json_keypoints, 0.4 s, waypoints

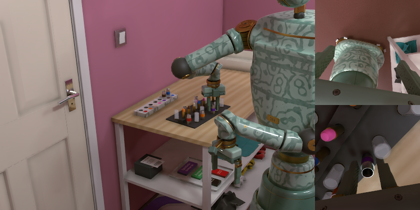R 42 -474 37, 1 1 -100, -93 37 0, 31. L 385 -4 17, 0 0 -100, 0 -100 0, 110. Base. Camera 1239 897 801, -49 -78 -38, -84 55 -4
{"right": {"points": [41.1, -474.3, 156.7, 65.5, -483.2, 36.8, 18.1, -464.1, 36.6]}, "left": {"points": [385.0, -4.5, 137.1, 384.9, -69.5, 17.0, 384.9, 60.5, 17.1]}, "base": [0.0, 0.0, 0.000]}

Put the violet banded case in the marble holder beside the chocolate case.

{"right": {"points": [40.5, -474.3, 156.8, 50.5, -477.6, 36.9, 31.8, -470.0, 36.8]}, "base": [0.1, -0.1, 0.000]}
